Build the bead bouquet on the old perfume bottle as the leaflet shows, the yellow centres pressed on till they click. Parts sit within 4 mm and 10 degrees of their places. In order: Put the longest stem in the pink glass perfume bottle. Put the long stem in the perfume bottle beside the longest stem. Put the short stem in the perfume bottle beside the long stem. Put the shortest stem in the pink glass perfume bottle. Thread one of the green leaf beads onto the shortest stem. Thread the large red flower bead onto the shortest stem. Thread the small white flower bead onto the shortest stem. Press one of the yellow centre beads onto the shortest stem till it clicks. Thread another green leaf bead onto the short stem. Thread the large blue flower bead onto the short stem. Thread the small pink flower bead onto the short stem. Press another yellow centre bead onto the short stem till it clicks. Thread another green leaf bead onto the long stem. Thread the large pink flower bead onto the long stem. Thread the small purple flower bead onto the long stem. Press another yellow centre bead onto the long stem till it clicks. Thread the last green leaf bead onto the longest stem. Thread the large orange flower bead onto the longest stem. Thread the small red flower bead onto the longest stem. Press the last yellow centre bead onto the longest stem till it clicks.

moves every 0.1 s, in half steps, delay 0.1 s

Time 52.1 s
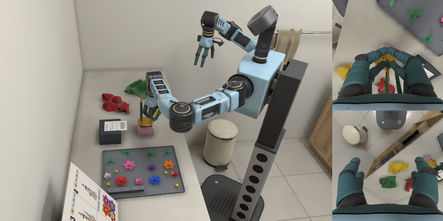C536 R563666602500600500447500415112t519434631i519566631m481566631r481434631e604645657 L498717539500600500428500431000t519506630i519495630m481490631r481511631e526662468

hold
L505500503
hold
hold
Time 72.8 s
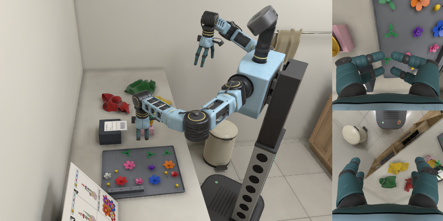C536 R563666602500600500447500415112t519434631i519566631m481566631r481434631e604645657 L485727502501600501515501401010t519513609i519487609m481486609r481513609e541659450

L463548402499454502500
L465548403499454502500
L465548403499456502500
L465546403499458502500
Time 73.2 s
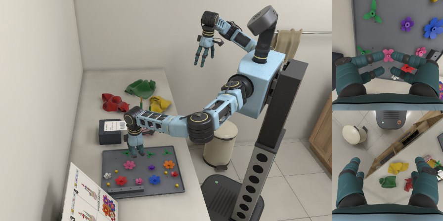C536 R563666602500600500447500415112t519434631i519566631m481566631r481434631e604645657 L478737484501600501542500409010t519513609i519487609m481486609r481514609e543659449

L466544411499466502500
L471540422499476502500
L479530442499488502500
L487520462
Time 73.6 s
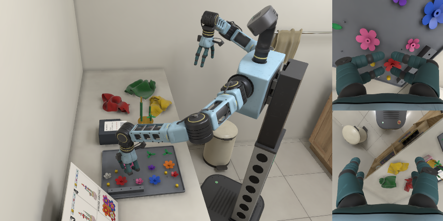C536 R563666602500600500447500415112t519434631i519566631m481566631r481434631e604645657 L472745468501600501559500420010t519513609i519487609m481486609r481514609e541661451

L494508484
hold
L502498501499500502500
hold
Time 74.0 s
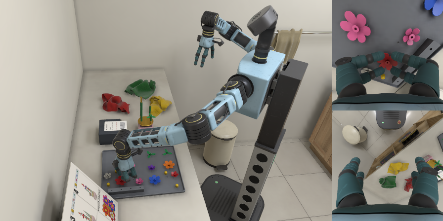C536 R563666602500600500447500415112t519434631i519566631m481566631r481434631e604645657 L470747464500600501560500420010t519513609i519487609m481486609r481514609e540662451

hold
L503516499
L504532498
L502536497
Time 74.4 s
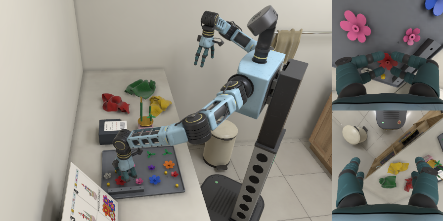C536 R563666602500600500447500415112t519434631i519566631m481566631r481434631e604645657 L470748464500600500560500420010t519513609i519487609m481486609r481513609e539663452

L503528499
L503514499
hold
L503500499
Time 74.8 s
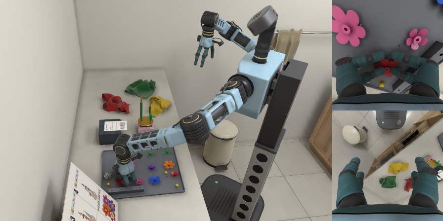C536 R563666602500600500447500415112t519434631i519566631m481566631r481434631e604645657 L470753464500600500560500420010t519513609i519487609m481486608r481513608e539664453

L503500499500498500500t500495501i500505501m500504501r500496501
L502500501t500495500m500500501
Lt500495500i500505500r500496500
Lt500495500i500505500r500501500
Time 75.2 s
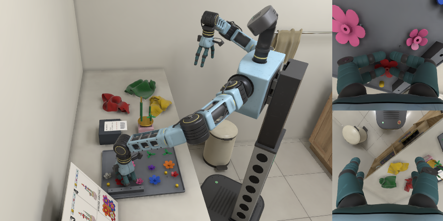C536 R563666602500600500447500415112t519434631i519566631m481566631r481434631e604645657 L470753464500600500561500421002t519509609i519491609m481487609r481510609e538664453

Lt500499499i500501499m500502499r500499499
Lt500499498i500503497m500504498r500496498
Lm500505498
Lm500504498r500496498
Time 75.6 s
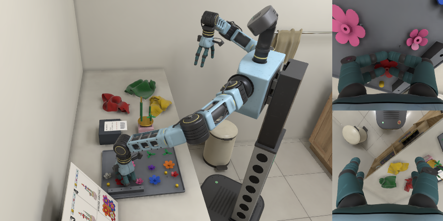C536 R563666602500600500447500415112t519434631i519566631m481566631r481434631e604645657 L470753464500600500561500421000t519507608i519493608m481488608r481510608e538664453

hold
hold
L502486501
L504472505
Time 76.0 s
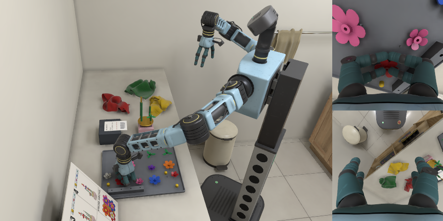C536 R563666602500600500447500415112t519434631i519566631m481566631r481434631e604645657 L470753464500600500561500421000t519507608i519494608m481489608r481509608e539664453

L511458522500504500500t500499500i500502499m500503499r500497499
L521450544500508500500t500498499i500503498r500497498
L530446566500520500500i500504498m500504498r500496498
L533448583500532500500t500497498m500505497r500495497
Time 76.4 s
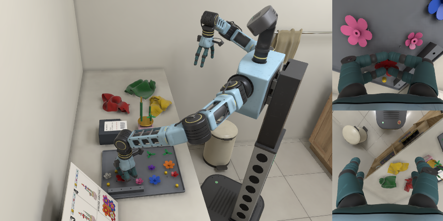C536 R563666602500600500447500415112t519434631i519566631m481566631r481434631e604645657 L472746469500600500558500419000t519507608i519494607m481490608r481508608e542661450

L535452587500542500500i500505497m500506497r500494497
L535454590501546498500r500494496
L535454587501548498500t500497498
L535454587501548498500
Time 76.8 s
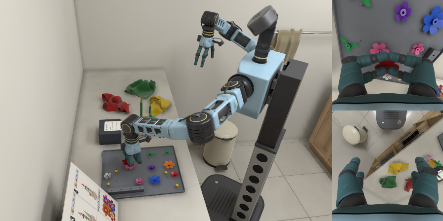C536 R563666602500600500447500415112t519434631i519566631m481566631r481434631e604645657 L478737484499600500536500407000t519506608i519495607m481490608r481508608e543659449

L536452585501548498500
L536452585501548498500
L537452584500548500500
L537452584500548500500
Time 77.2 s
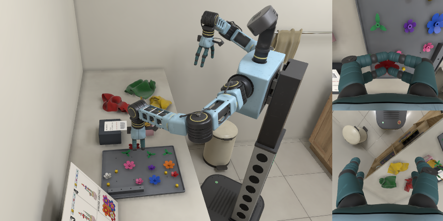C536 R563666602500600500447500415112t519434631i519566631m481566631r481434631e604645657 L484729499500600500507500400000t519506608i519495607m481490609r481508608e541659450

L538450582500548500500m500506496
L539450580501548498500
L539450580501546498500
L538450582501546498500
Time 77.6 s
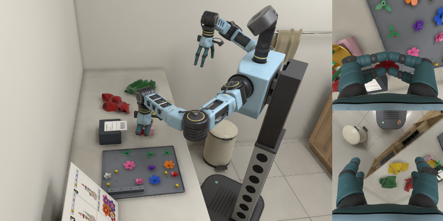C536 R563666602500600500447500415112t519434631i519566631m481566631r481434631e604645657 L490720514499600500477500403000t519506608i519495607m481490609r481508608e537660454

L539454585501546498500
L538458587500546500500e457506548
L531472589500540500500e453504558
L524484589500530500500
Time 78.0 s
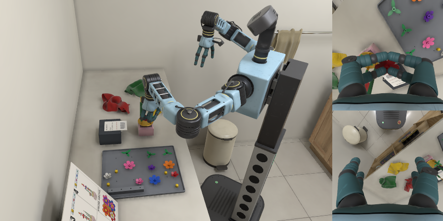C536 R563666602500600500447500415112t519434631i519566631m481566631r481434631e604645657 L497712529500600500450500413000t519506608i519495607m481490609r481508608e530662462

L514498571
L508506549
L505506525502502501500
hold
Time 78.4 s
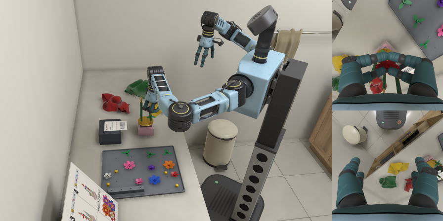C536 R563666602500600500447500415112t519434631i519566631m481566631r481434631e604645657 L499712541500600500442500419000t519506608i519495607m481490609r481508608e525663470

hold
hold
hold
hold
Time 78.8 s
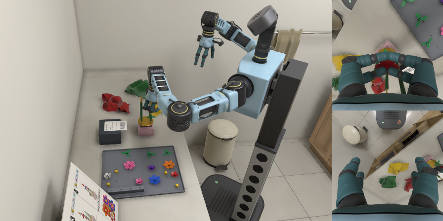C536 R563666602500600500447500415112t519434631i519566631m481566631r481434631e604645657 L499712542500600500441500419000t519506608i519495607m481490609r481508608e525663470

hold
L503500499500508500500
L499502497500522500500
L497504498500534500500
L497506498500540500500
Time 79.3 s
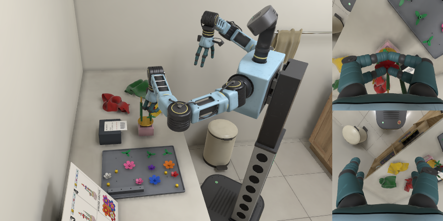C536 R563666602500600500447500415112t519434631i519566631m481566631r481434631e604645657 L498713541500600500433500426000t519506608i519495607m481490609r481508608e525663469

L498508499500534500500
L500510500500520500500
L500512500
L503512499
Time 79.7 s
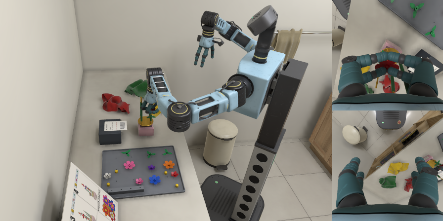C536 R563666602500600500447500415112t519434631i519566631m481566631r481434631e604645657 L498715541500600500422500437000t519506608i519495607m481490609r481508608e525664470

L503512499
L503512499
L502512501
L503512502
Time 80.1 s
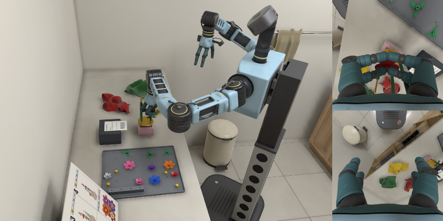C536 R563666602500600500447500415112t519434631i519566631m481566631r481434631e604645657 L498717541500600500422500437000t519506608i519495607m481490609r481508608e525665469

L504512501
L504512501
L503512499
L502512501
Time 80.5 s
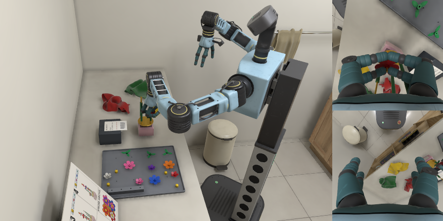C536 R563666602500600500447500415112t519434631i519566631m481566631r481434631e604645657 L498720541500600500422500437000t519506608i519495607m481490609r481508608e525665469

L503510499
hold
L503502499
hold
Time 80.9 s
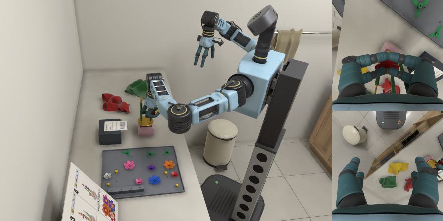C536 R564666602500600500447500415112t519434631i519566631m481566631r481434631e604645657 L498721541500600501422500437000t519506608i519495607m481490608r481508608e525666469

hold
L503500499m500505496
L503496499t500500499i500501499m500503498r500498498
L503486499t500505501i500495501m500499500r500503500
L503474499t500507502i500492502m500497501r500506501
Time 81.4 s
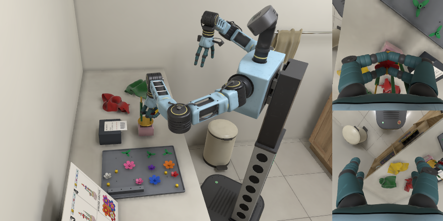C536 R563666602500600500447500415112t519434631i519566631m481566631r481434631e604645657 L498721541500600500422500437000t519507608i519494608m481490608r481508608e525665469

L502464494t500506501m500496501r500506501
L497462483
L487472455500498500500t500501500i500498500
L475490427500494500500
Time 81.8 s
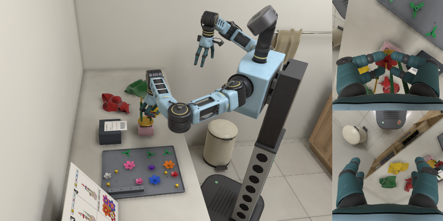C536 R563666602500600500447500415112t519434631i519566631m481566631r481434631e604645657 L497715539500600501422500437010t519514609i519487609m481487609r481514609e526664467

L461510405500488500500
L451526396500482500500
L442538394499478502500r500499500
L441546396497478501500
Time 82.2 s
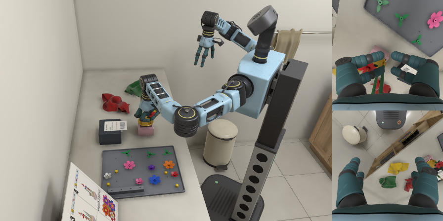C536 R563666601500600500447500415112t519434631i519566631m481566631r481434631e604645657 L489717522500600501428501431011t519514609i519487609m481486609r481514609e533662458

L439550398499476502500
L439550398499476502500
L439550398499476502500
L441550396499476502500
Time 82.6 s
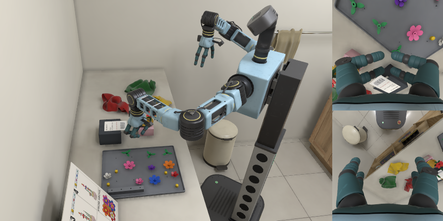C536 R563666602500600500447500415112t519434631i519566631m481566631r481434631e604645657 L478726504501600501439501421011t519514609i519487609m481486609r481513609e536662455

L441550399499476502500
L441552399499476502500
L440552400498478503500
L442552401498478503500
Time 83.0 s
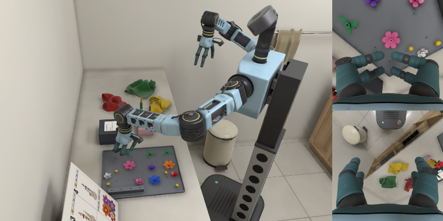C536 R563666602500600500447500415112t519434631i519566631m481566631r481434631e604645657 L467736485501600501451502413011t519514609i519487609m481486609r481513609e535664456

L446546409498482503500
L454542422499488502500e469522544
L468530444498494503500
L478518465
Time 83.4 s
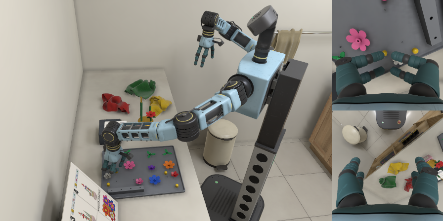C536 R563666602500600500447500415112t519434631i519566631m481566631r481434631e604645657 L457745469501600501460502408011t519514609i519487609m481486609r481513609e530668463

L490508483
hold
hold
hold
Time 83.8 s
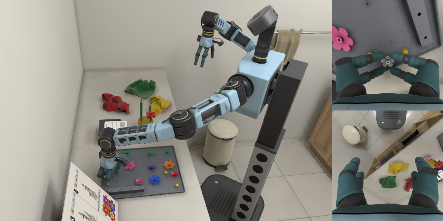C536 R563666602500600500447500415112t519434631i519566631m481566631r481434631e604645657 L455747466500600501460500408011t519514609i519487609m481486609r481513609e529669465

L503516499
L503532499500498500500
L503536499
L502528501
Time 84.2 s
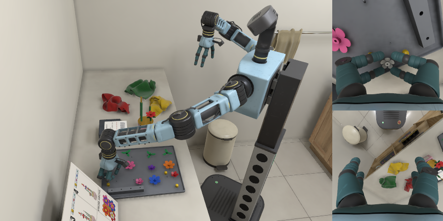C536 R563666602500600500447500415112t519434631i519566631m481566631r481434631e604645657 L455750465500600501461500408011t519514609i519487609m481486609r481513609e528671467

L503516499
hold
Lr500502502
Lt500495500i500505500m500503502r500497502
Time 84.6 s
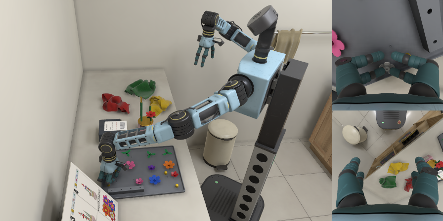C536 R564666602500600500447500415112t519434631i519566631m481566631r481434631e604645657 L455753465500600501461500408011t519514609i519487609m481488608r481511607e527672468

Lm500503502r500497502
L503502499t500495500i500505500m500498502r500497502
Lt500495500i500505500r500502501
Lt500495500i500505500
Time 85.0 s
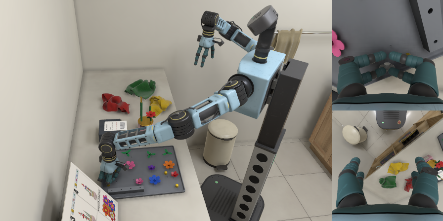C536 R564666602500600500447500415112t519434631i519566631m481566631r481434631e604645657 L454753465499600500461500408001t519508609i519491609m481489608r481509608e527672468

Lt500500499i500501499m500503500r500499500
Lt500500498i500502497m500504499r500497499
hold
hold
L503490499r500497499
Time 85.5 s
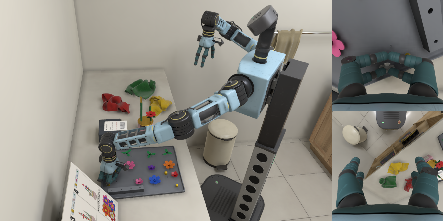C536 R564666602500600500447500415112t519434631i519566631m481566631r481434631e604645657 L454753465499600501461500408000t519507608i519494608m481489607r481509607e527673468

L505478503
L513460516t500499499i500502498m500503499r500497499
L526448533500502500500t500498499i500503498m500504498r500496498
L541440557500506500500i500504498m500505498
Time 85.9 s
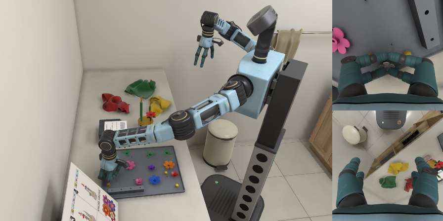C536 R563666601500600500447500415112t519434631i519566631m481566631r481434631e604645657 L456748468500600500461500408000t519507608i519494608m481490608r481508608e530669463

L553436578500510500500t500497498i500504497m500505497r500495497
L561438591501514498500i500505497m500506496r500494497
L563438595501516498500
L564440597501518498500
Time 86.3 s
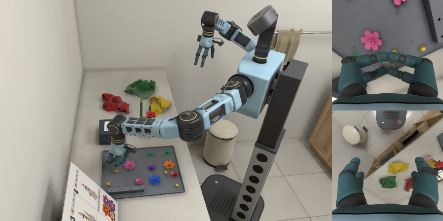C536 R563666602500600500447500415112t519434631i519566631m481566631r481434631e604645657 L465737483499600500454499411000t519506607i519494607m481490609r481508608e536663456

L564442597501518498500i500504497
L564442597502518497500
L564442597502518497500
L566444599501518498500
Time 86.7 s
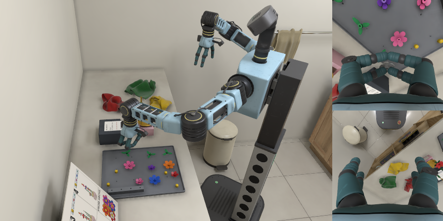C536 R563666602500600500447500415112t519434631i519566631m481566631r481434631e604645657 L476727500499600500445499417000t519506607i519494607m481490608r481508609e537661454

L565444600501518498500
L565446600501518498500
L563448602501518498500
L561452605501516498500
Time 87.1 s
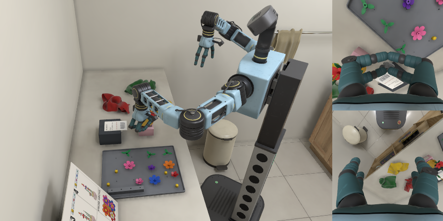C536 R563666602500600500447500415112t519434631i519566631m481566631r481434631e604645657 L488717518499600500436499423000t519506607i519494607m481490608r481508609e535661456

L560458607501516498500e456502550
L550472600501512498500e456506557
L539484588501508498500e461506553
L528498565501504498500
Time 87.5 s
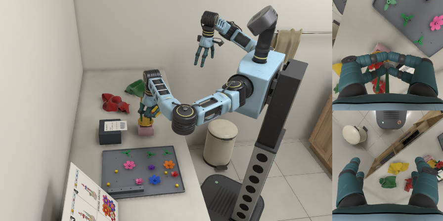C536 R563666602500600500447500415112t519434631i519566631m481566631r481434631e604645657 L496712535500600500430500429000t519506607i519494607m481490608r481508609e527662465

L518502544
hold
hold
L503500502
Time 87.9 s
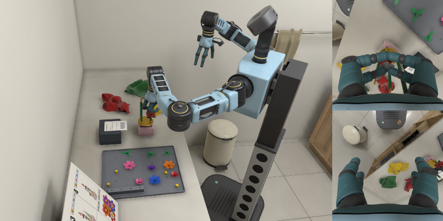C536 R563666602500600500447500415112t519434631i519566631m481566631r481434631e604645657 L498712541500600500429500429000t519506607i519494607m481490609r481508609e525663469

Lr500494495
hold
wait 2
L503500499500506500500
L501502498500516500500
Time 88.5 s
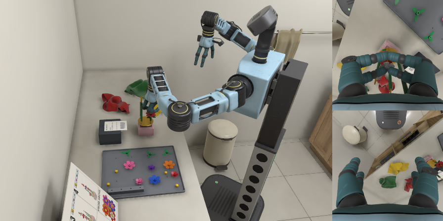C536 R563666602500600500447500415112t519434631i519566631m481566631r481434631e604645657 L498712541500600500429500429000t519506607i519494607m481490609r481508609e525663469

L501504498500522500500
L498504499500526500500
L500506500499522502500
L500508500
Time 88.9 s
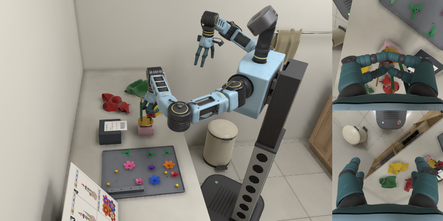C536 R563666602500600500447500415112t519434631i519566631m481566631r481434631e604645657 L498713541500600500420501439000t519506607i519494607m481490609r481508609e525663469

L503512499
L503512499
L504512501
L504512501
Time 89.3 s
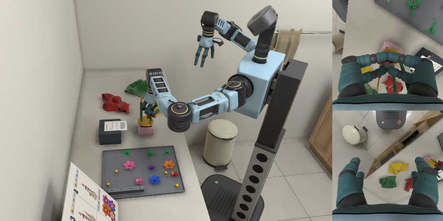C536 R563666602500600500447500415112t519434631i519566631m481566631r481434631e604645657 L498716541500600500418500442000t519506607i519494607m481490609r481508609e525664469

L504512501
L503512499
L503510499
L503506499
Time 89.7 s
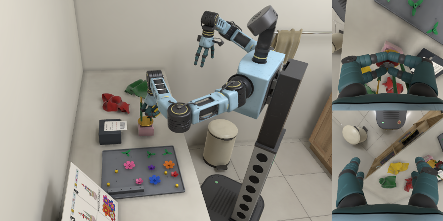C536 R563666602500600500447500415112t519434631i519566631m481566631r481434631e604645657 L498718541500600500418500442000t519506607i519494607m481490609r481508609e525665469

hold
hold
hold
L502496501t500499499i500502498m500504497r500496497
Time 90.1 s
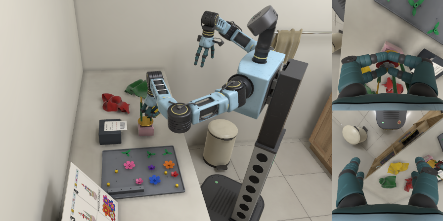C536 R563666602500600500447500415112t519434631i519566631m481566631r481434631e604645657 L498719541500600500418500442000t519506607i519494607m481490609r481508609e525665469

L502486501t500503501i500497500m500500499r500501499
L502476497t500507501i500493501m500497500r500505500
L498474479i500493502m500496501r500506501
L491480457500502500500t500504501i500495501r500505501
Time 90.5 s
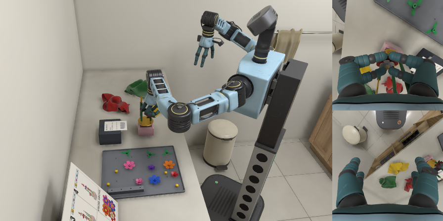C536 R563666602500600500447500415112t519434631i519566631m481566631r481434631e604645657 L498716540500600500418500442006t519512608i519489608m481488608r481511609e526664468

L475496427500508500500
L464514405500514500500r500501500
L453532392500518500500
L447546393500520500500t500504500i500496500m500497500r500503500
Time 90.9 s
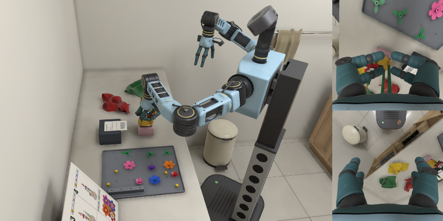C536 R563666602500600500447500415112t519434631i519566631m481566631r481434631e604645657 L491717524500600501414500449010t519513609i519487609m481487609r481514609e532662459

L443554395500522500500
L444556398499524502500m500497500
L445556397499524502500
L445558397499524502500
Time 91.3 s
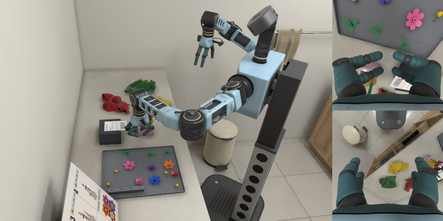C536 R563666602500600500447500415112t519434631i519566631m481566631r481434631e604645657 L481728506501600501408501462018t519517609i519483609m481484609r481517609e537662454

L444558398499522502500
L444560398498522503500
L443560400498522503500
L444560401498522503500
